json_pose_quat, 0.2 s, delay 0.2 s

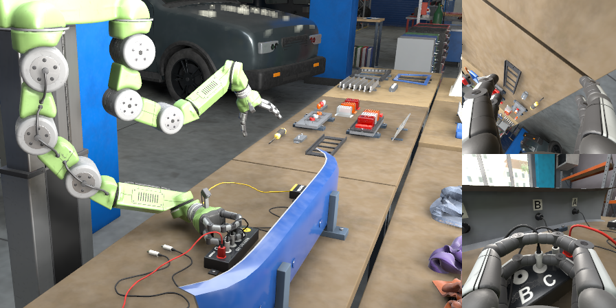R 553 -62 68, 88 -48 2, -47 -88 -3, 0, tips 19 -6 130, 18 4 130, -18 11 129, -18 -11 129. L 350 664 178, 28 50 -82, -80 -35 -49, 126, tips 18 74 147, 18 -74 147, -18 -74 147, -18 74 147. Base. Camera 1043 -1250 705, -37 88 -31, 92 40 2
{"right": {"position": [0.553, -0.062, 0.068], "rotation": [0.164, 0.675, -0.183, 0.696], "gripper": 0.000, "thumb": [0.019, -0.006, 0.130], "index": [0.018, 0.004, 0.130], "middle": [-0.018, 0.011, 0.129], "ring": [-0.018, -0.011, 0.129]}, "left": {"position": [0.350, 0.664, 0.178], "rotation": [0.300, -0.822, 0.484, 0.004], "gripper": 0.126, "thumb": [0.018, 0.074, 0.147], "index": [0.018, -0.074, 0.147], "middle": [-0.018, -0.074, 0.147], "ring": [-0.018, 0.074, 0.147]}, "base": [0.000, 0.000, 0.000]}

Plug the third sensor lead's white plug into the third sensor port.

{"right": {"position": [0.552, -0.062, 0.053], "rotation": [0.165, 0.677, -0.182, 0.694], "thumb": [0.018, 0.016, 0.111], "index": [0.018, -0.028, 0.098], "middle": [-0.018, -0.021, 0.101], "ring": [-0.018, 0.021, 0.102]}}
